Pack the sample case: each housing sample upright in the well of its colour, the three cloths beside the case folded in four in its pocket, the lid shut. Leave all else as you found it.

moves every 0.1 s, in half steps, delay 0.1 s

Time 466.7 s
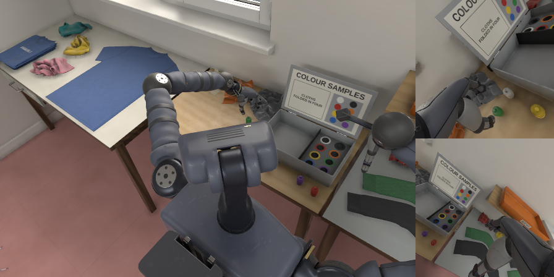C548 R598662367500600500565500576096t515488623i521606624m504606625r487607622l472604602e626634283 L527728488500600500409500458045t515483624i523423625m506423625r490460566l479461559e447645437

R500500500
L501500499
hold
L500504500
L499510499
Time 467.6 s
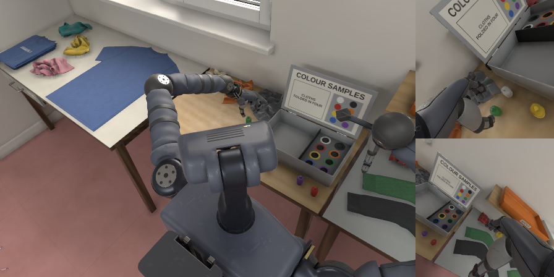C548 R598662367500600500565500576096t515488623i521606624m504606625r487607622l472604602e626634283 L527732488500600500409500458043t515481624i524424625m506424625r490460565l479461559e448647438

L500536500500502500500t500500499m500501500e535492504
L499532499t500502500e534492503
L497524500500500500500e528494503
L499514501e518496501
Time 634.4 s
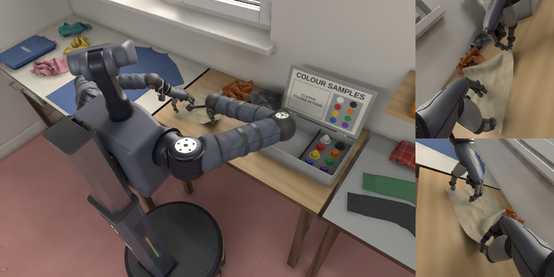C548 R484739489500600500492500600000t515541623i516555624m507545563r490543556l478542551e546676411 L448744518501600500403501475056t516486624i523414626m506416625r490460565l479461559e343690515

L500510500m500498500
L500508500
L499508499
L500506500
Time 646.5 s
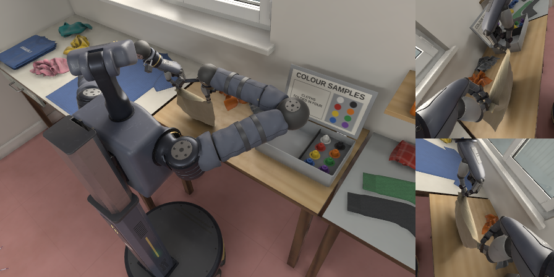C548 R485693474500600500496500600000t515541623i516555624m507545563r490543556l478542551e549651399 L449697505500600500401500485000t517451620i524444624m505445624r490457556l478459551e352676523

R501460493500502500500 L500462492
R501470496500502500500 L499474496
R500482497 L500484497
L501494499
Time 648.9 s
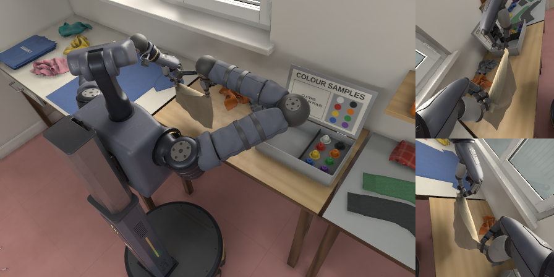C548 R484685472500600500497500600000t515541623i516555624m507545563r490543556l478542551e549646398 L448690502500600500401500486000t517451620i524444624m505445624r490457556l478459551e355673524

R489498483 L490518482
R487498482 L489520480
R486498480e499488496 L490520479
R487500482 L490520479
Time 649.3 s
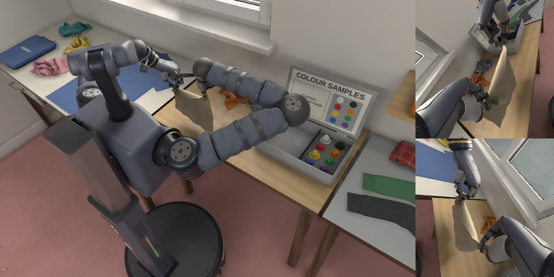C548 R482685469500600500497500600000t515541623i516555624m507545563r490543556l478542551e548645397 L446694499500600500401500486000t517451620i524444624m505445624r490457556l478459551e352674523

R489500483 L491518480
R489500486 L491516483
R491498489 L494512489
L496508493
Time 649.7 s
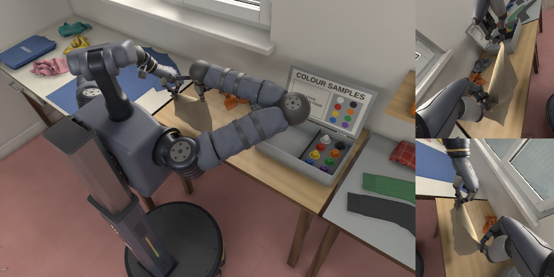C548 R479684465500600500497500600000t515541623i516555624m507545563r490543556l478542551e548643397 L444698494500600500401500486000t517451620i524444624m505445624r490457556l478459551e350675522

R497500497 L499504496
hold
hold
hold
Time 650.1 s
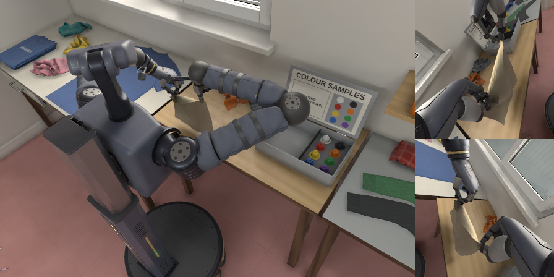C548 R479684465500600500497500600000t515541623i516555624m507545563r490543556l478542551e548643397 L444698494500600500401500486000t517451620i524444624m505445624r490457556l478459551e350675522

R500498500
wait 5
R501504501 L501504501
R503508503 L504512501
R507516507 L507522504
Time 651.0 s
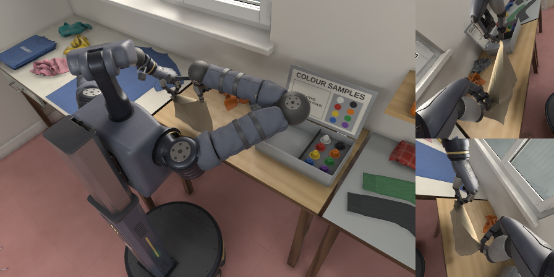C548 R479684465500600500497500600000t515541623i516555624m507545563r490543556l478542551e548643397 L444699494500600500401500486000t517451620i524444624m505445624r490457556l478459551e350675522

R513520513 L511530508
R517526520 L516534515
R521528524 L520534520
R526528528 L523532525
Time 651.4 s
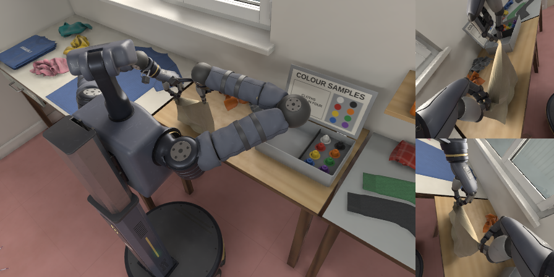C548 R481689467500600499497501600000t515541623i516555624m507545563r490543556l478542551e549646397 L447704496500600500401500487000t517451620i524444624m505445624r490457556l478459551e351678522

R529526531 L524526529
R527526532 L526526531
R527528532 L524526529
R527528532e503512500 L524526529
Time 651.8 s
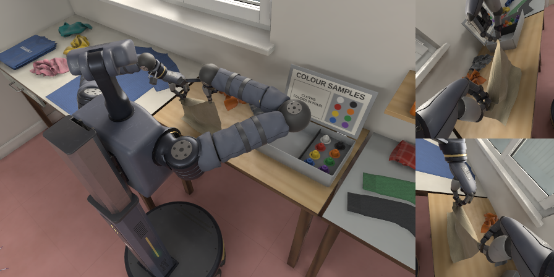C548 R488695475500600499497501600000t515541623i516555624m507545563r490543556l478542551e550653398 L452711503500600500401500486000t517451620i524444624m505445624r490457556l478459551e354683522

R527528532e501510501 L526526528
R529526531e500518506 L524526529
R529524531e501518504 L524524529
R527520532 L524522529
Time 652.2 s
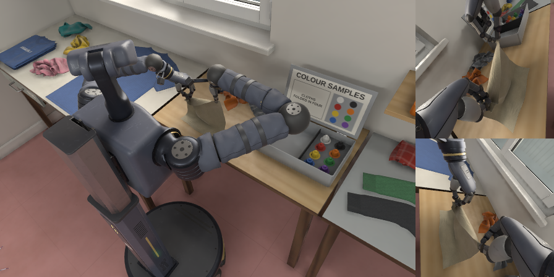C548 R493700481500600499497501600000t515541623i516555624m507545563r490543556l478542551e550655398 L457716508500600500401500487000t517451620i524444624m505445624r490457556l478459551e357685523

R529516534 L527518532
R530514535 L529514534e523500505
R531514537 L530512535
R531512537 L530510535
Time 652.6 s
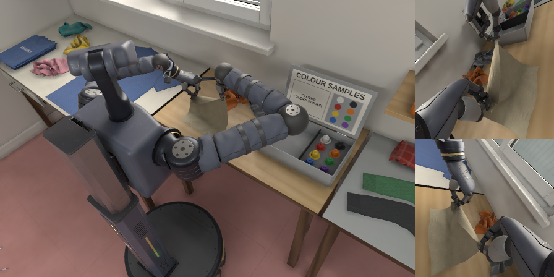C548 R499704488500600499497501600000t515541623i516555624m507545563r490543556l478542551e550658400 L463720515500600500401500487000t517451620i524444624m505445624r490457556l478459551e361687523

R531510537 L530510535
R531510537 L530508535
R531510537 L530508535
R531512537 L529510534
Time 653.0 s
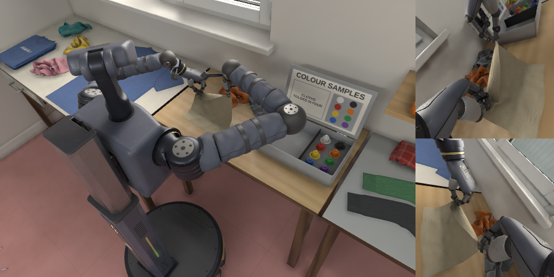C548 R506707496500600499497501600000t515541623i516555624m507545563r490543556l478542551e549660403 L469723523500600500401500487000t517451620i524444624m505445624r490457556l478459551e367688524

R529516534 L527516529
R526526531 L521524527
R524532527 L519530524
R524536527e494510514 L516532521
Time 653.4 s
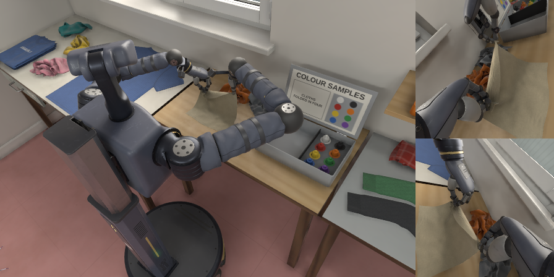C548 R512711503500600499497501600000t515541623i516555624m507545563r490543556l478542551e548663407 L475726529500600500401500487000t517451620i524444624m505445624r490457556l478459551e372690525

R523536525e494512517 L517532517
R520530522 L513530515
R516528518 L511526514
R510520513 L509518508
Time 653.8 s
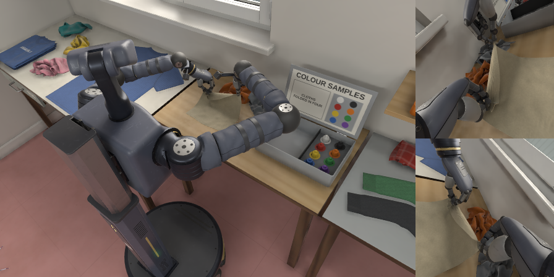C548 R517718509500600499497501600000t515541623i516555624m507545563r490543556l478542551e547666410 L479733533500600500401500487000t517451620i524444624m505445624r490457556l478459551e376692524

R506512508 L504510504
hold
hold
L500500500
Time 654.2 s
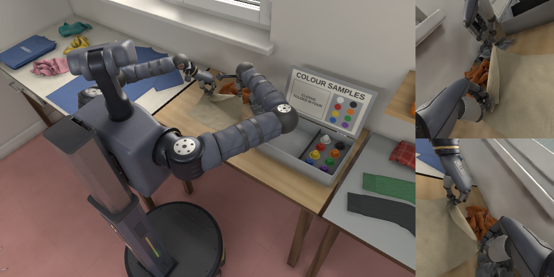C548 R518721511500600499497501600000t515541623i516555624m507545563r490543556l478542551e546668411 L480736535500600500401500487000t517451620i524444624m505445624r490457556l478459551e377694524

R501500499
hold
R500500500
hold
R499498499 L499498499
R496498493 L497498497
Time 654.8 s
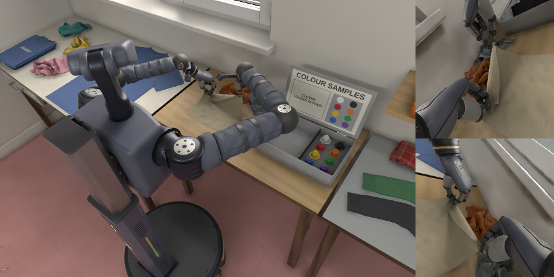C548 R518721511500600500497500600000t515541623i516555624m507545563r490543556l478542551e546668411 L480736535500600500401500486000t517451620i524444624m505445624r490457556l478459551e377694524

R490496487 L496498496
R484492479 L491496492500498500500
R477492472 L489496489
R474496466500498500500 L486498486500498500500
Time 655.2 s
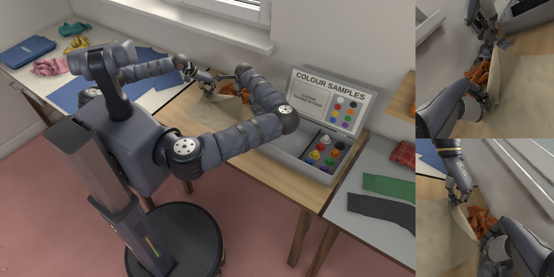C548 R517720508500600500497500600000t515541623i516555624m507545563r490543556l478542551e547667409 L479735534500600500401500486000t517451620i524444624m505445624r490457556l478459551e376694524

R471502463 L486500486500496500500
R470504465 L484502485
R470506465e507498482 L484504485500498500500
R471510463e507494482 L487504485500498500500
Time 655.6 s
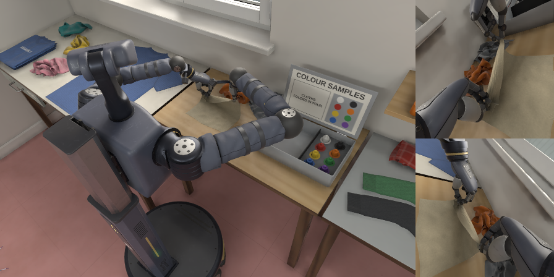C548 R511720501500600500497500600000t515541623i516555624m507545563r490543556l478542551e549667405 L476735531500600500401500484000t517451620i524444624m505445624r490457556l478459551e372694523

R473514465500498500500e506502483 L489506486500496500500
R476520468 L489508486
R476526471499498501500 L490510487499496501500
R477530472 L490508487e489496497
